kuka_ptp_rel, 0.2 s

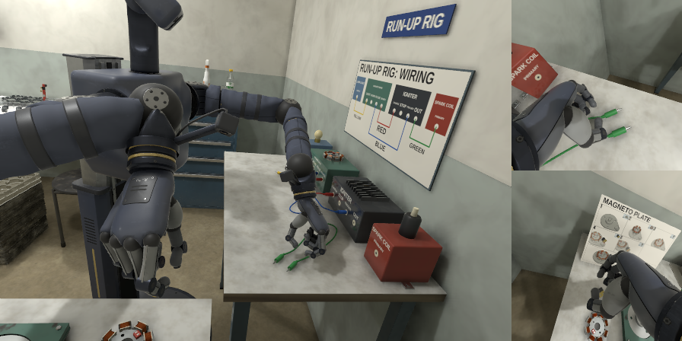R joints 94 87 -75 134 -117 113 -59, 400 -429 219, 25 4 -97, 18 -98 0, 11, tips 17 28 106, 17 66 107, 6 43 74, -10 40 66, -21 39 59. L joints 88 22 -105 95 -113 43 -107, 533 -56 34, -23 -30 -92, -93 34 13, 11, tips 17 -29 107, 17 -66 108, 6 -44 74, -10 -41 66, -21 -40 59. Torso joints 670. Base. Camera 561 -677 494, -24 89 -38, 95 30 11

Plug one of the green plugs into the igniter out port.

R: PTP_REL {A1 0.06, A2 -0.09, A3 0.04, A4 0.10, A5 0.06, A6 0.17, A7 0.12}
R: GRIP(11.4)
L: PTP_REL {A1 -1.55, A2 -1.80, A3 -0.29, A4 -1.05, A5 -3.05, A6 -0.43, A7 2.25}
L: GRIP(11.3)
